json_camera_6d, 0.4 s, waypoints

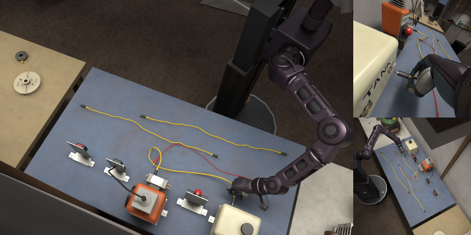R 227 313 1121, -20 65 73, -85 -48 19, 0, tips 14 29 91, 16 45 92, 6 38 54, -8 35 49, -18 35 44. Base. Camera 1197, 2 -42 -91
{"arm": {"position": [0.227, 0.313, 1.121], "rotation": [-0.480, 0.586, -0.654, -0.854, -0.484, 0.193], "gripper": 0.000, "thumb": [0.014, 0.029, 0.091], "index": [0.016, 0.045, 0.092], "middle": [0.006, 0.038, 0.054], "ring": [-0.008, 0.035, 0.049], "little": [-0.018, 0.035, 0.044]}, "base": [0.000, 0.000, 0.000]}

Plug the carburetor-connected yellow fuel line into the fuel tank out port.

{"arm": {"position": [0.223, 0.323, 1.118], "rotation": [-0.481, 0.586, -0.653, -0.853, -0.485, 0.193], "gripper": 0.000, "thumb": [0.015, 0.034, 0.088], "index": [0.016, 0.041, 0.090], "middle": [0.006, 0.038, 0.054], "ring": [-0.008, 0.035, 0.049], "little": [-0.018, 0.034, 0.044]}, "base": [0.000, 0.000, 0.000]}
